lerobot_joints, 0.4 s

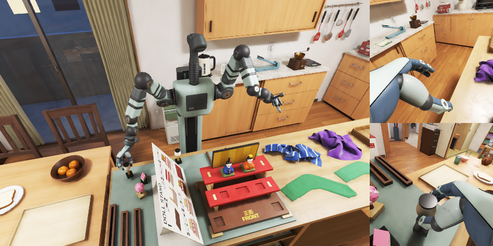R joints 146 16 -43 126 -19 31 42, 445 -478 119, 54 19 -82, 33 -94 0, 32, tips 13 17 104, 20 61 106, 5 61 105, -9 36 47. L joints 168 7 -12 131 62 -21 115, 304 498 261, 35 53 -77, 83 -55 0, 66, tips 13 0 105, 20 -78 105, 5 -79 105, -9 -34 55. Torso joints 671. Base. Camera 1170 -266 942, -77 13 -62, 19 98 -3
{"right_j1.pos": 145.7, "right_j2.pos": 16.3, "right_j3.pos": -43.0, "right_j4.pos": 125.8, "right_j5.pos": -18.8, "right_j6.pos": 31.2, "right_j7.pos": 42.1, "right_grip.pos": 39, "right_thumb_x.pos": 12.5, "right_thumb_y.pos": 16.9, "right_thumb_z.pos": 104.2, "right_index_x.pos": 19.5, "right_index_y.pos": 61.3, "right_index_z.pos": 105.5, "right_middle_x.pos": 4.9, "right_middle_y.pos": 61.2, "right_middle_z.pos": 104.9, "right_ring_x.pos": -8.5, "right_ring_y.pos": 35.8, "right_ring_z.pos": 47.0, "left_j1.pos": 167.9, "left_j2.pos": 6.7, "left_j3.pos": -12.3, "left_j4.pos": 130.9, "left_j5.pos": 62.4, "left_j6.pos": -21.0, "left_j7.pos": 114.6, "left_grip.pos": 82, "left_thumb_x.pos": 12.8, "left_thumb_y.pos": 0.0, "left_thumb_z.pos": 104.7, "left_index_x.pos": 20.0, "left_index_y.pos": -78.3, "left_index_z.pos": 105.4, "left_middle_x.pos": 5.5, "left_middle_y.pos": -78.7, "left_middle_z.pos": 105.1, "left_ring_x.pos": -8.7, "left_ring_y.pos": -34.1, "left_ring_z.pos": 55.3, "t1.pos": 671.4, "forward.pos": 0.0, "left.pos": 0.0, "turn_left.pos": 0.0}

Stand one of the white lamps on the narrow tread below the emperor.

{"right_j1.pos": 154.3, "right_j2.pos": 9.8, "right_j3.pos": -44.6, "right_j4.pos": 122.7, "right_j5.pos": -19.8, "right_j6.pos": 17.7, "right_j7.pos": 41.9, "right_grip.pos": 21, "right_thumb_x.pos": 13.6, "right_thumb_y.pos": 30.9, "right_thumb_z.pos": 101.2, "right_index_x.pos": 18.6, "right_index_y.pos": 53.4, "right_index_z.pos": 104.1, "right_middle_x.pos": 4.9, "right_middle_y.pos": 54.4, "right_middle_z.pos": 103.1, "right_ring_x.pos": -8.5, "right_ring_y.pos": 35.8, "right_ring_z.pos": 46.8, "left_j1.pos": 167.9, "left_j2.pos": 6.7, "left_j3.pos": -12.3, "left_j4.pos": 130.9, "left_j5.pos": 62.4, "left_j6.pos": -21.0, "left_j7.pos": 114.6, "left_grip.pos": 82, "left_thumb_x.pos": 12.8, "left_thumb_y.pos": 0.2, "left_thumb_z.pos": 104.7, "left_index_x.pos": 20.0, "left_index_y.pos": -78.5, "left_index_z.pos": 105.4, "left_middle_x.pos": 5.4, "left_middle_y.pos": -79.1, "left_middle_z.pos": 105.1, "left_ring_x.pos": -8.7, "left_ring_y.pos": -34.1, "left_ring_z.pos": 55.4, "t1.pos": 671.4, "forward.pos": 0.0, "left.pos": 0.1, "turn_left.pos": 0.0}
